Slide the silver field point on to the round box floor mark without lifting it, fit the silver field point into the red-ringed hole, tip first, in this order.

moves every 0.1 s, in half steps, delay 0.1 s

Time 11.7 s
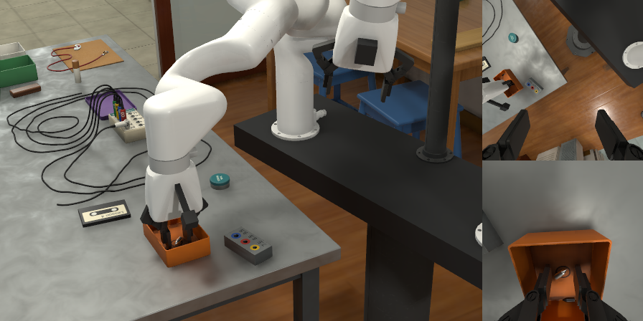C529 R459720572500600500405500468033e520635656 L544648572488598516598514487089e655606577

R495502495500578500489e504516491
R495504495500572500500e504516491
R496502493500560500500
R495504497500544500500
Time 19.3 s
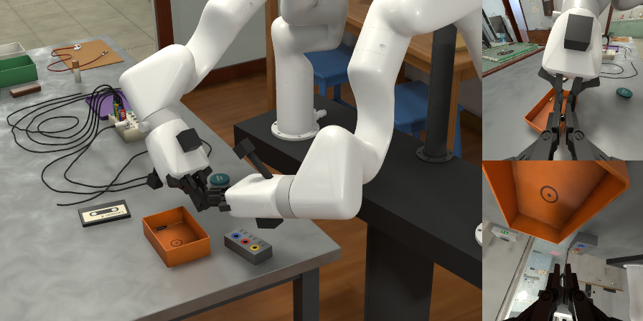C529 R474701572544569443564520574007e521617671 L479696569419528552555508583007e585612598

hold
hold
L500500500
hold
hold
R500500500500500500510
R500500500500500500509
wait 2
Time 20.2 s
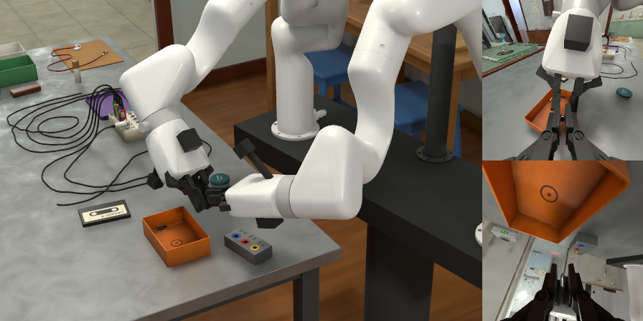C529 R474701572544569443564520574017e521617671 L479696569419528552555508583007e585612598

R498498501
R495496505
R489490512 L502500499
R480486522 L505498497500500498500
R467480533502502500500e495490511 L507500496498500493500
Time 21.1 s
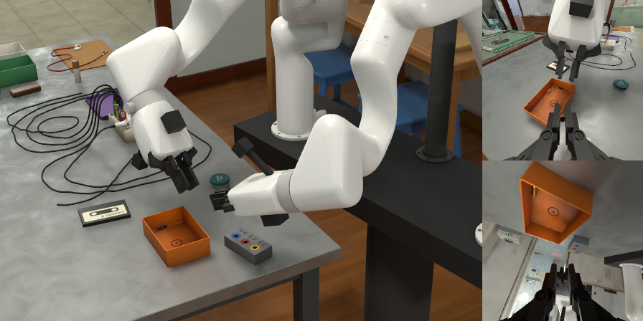C529 R463694585539573443566521572022e521612678 L483698568426546549557505582007e590609599

R485472562520518538500 L531524489469500449500
R494474558521520540516 L527524490472500452500
R499478547518518537500 L520518493478500462500
R499486537515516530500e503474579 L516518494482500471500
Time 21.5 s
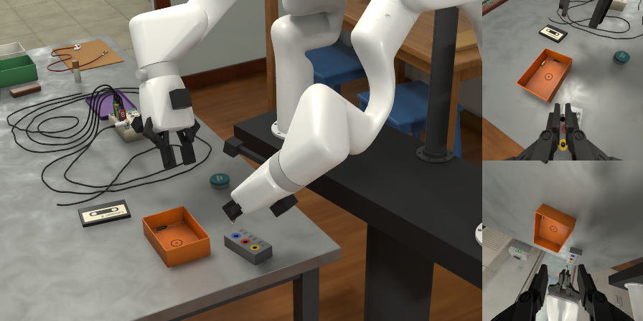C529 R461689596513586450568529567047e526603696 L489703566445574538558502581007e592608604

R504488534516514529513e520484554 L515516496483500475500
R504488536517516531500e574500516 L514522495485500476500
R505480540516516535500e622518490 L512522495487500476500
R505476532513512530500 L507520498492500484500
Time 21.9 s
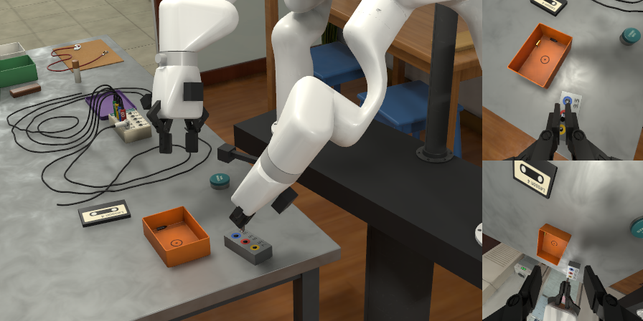C529 R461687603493590458569535563060e531601702 L491706564456585530558501581007e591610608

R498482524509510521500 L504514501494500490500
R497494512 L500508500
hold
R500498500
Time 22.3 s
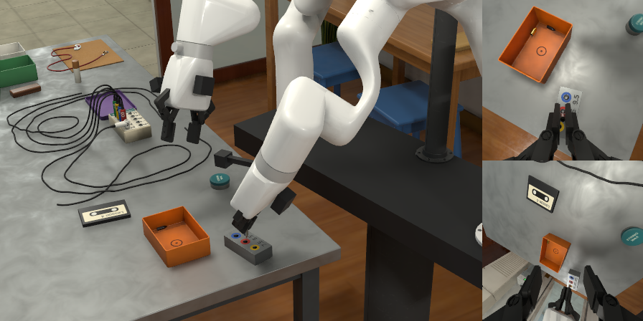C529 R461684607479591463568540562060e548605700 L492708565462588527558500581007e589612611

hold
hold
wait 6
L500502500
L498506501
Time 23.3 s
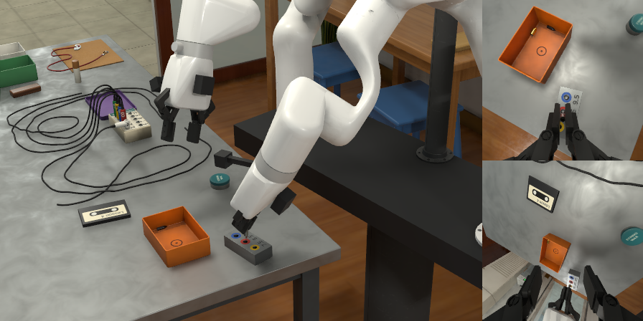C529 R462684607479591463568540562060e548605700 L492708565462588527558500581007e589612611

L498512501
L497514503
L500514502
L500516502
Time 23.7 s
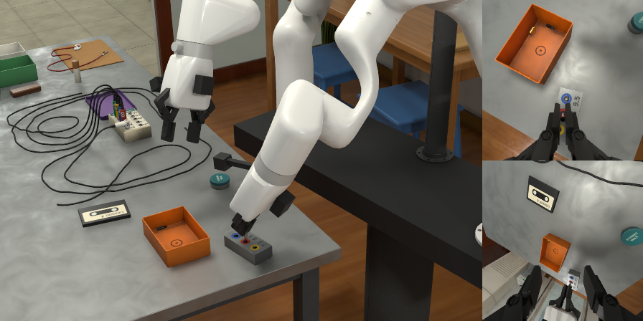C529 R462684607479591463568540562060e548605700 L491711565462588527558500581007e588613611

L500516500
L500514498
L500512500
L500510500
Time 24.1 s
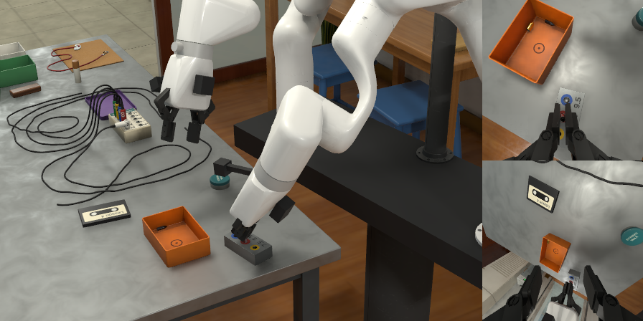C529 R462684607479591463568540562060e548605700 L491714565462588528558500581007e586614611

L500510500
hold
L500512500
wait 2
L500506500e496506507
L500502500500500500515
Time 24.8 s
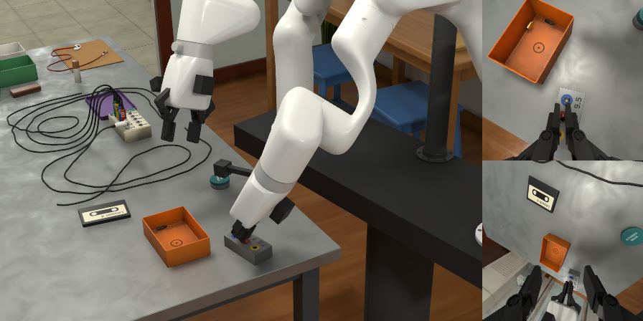C529 R462684607479591463568540562060e548605700 L491714565462588528558500581007e586614611

hold
hold
hold
L500498500
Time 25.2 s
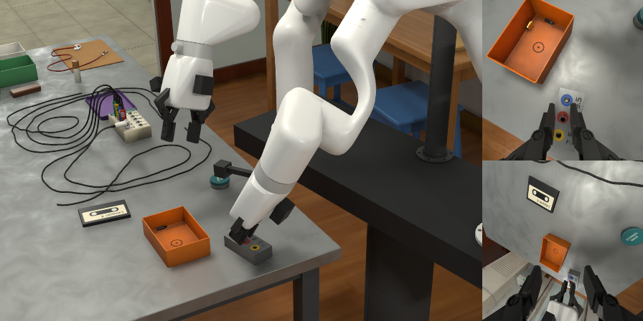C529 R462684607479591463568540562060e548605700 L491714565462588528558500581022e586615612

L500494500
L502486500
L504474501498500500500
L510460502496498501513
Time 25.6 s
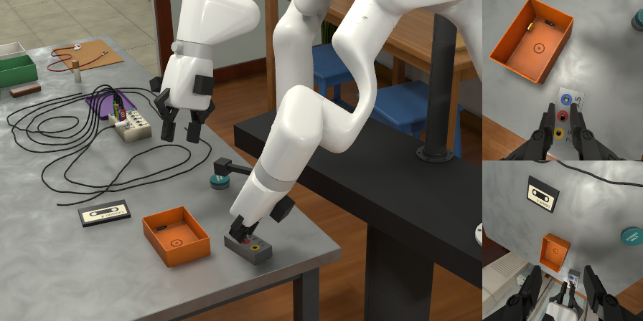C529 R462684607479591463568540562060e548605700 L491712565462588528558500581022e586614611

L522448503489494502500e554474513
L538442505484492500530e574474526
L553440509475490500500e591484551
L562442507469486501523e591506582
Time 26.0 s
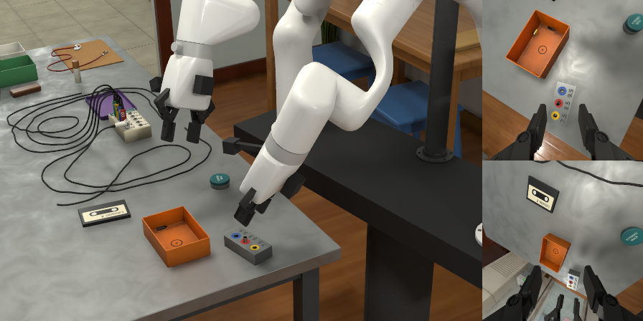C529 R462684607480591463568540562060e548605700 L498700566460590515554510584053e602609616

R500500502 L564446509469486501500e585530599
L553448509473488500500
L540462504482492500500
L524476504488496499500
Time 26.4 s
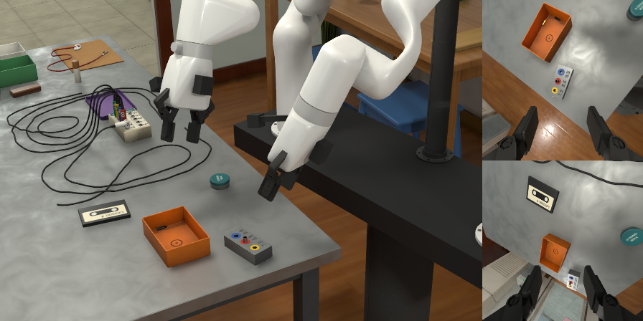C529 R461684607480591463568540562060e548605700 L509691567458591497547525585070e614613631

L513490499
hold
L500500500
hold
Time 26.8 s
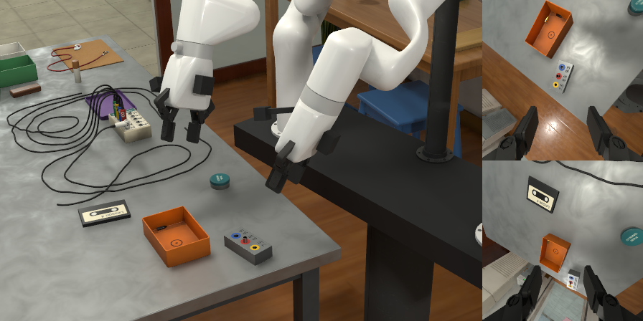C529 R461684607480591463568540562060e548605700 L511689567458591493546528584070e618617636

hold
hold
hold
hold
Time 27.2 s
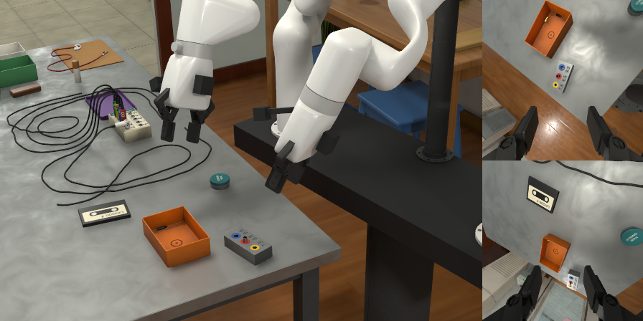C529 R461684607479591463568540562060e548605700 L511689567458591493546528584070e618617636

hold
hold
hold
hold
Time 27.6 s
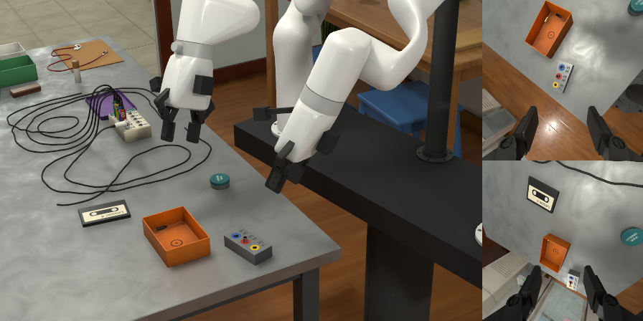C529 R461684607479591463568540562060e548605700 L511689568458591493546528584070e618617636

done
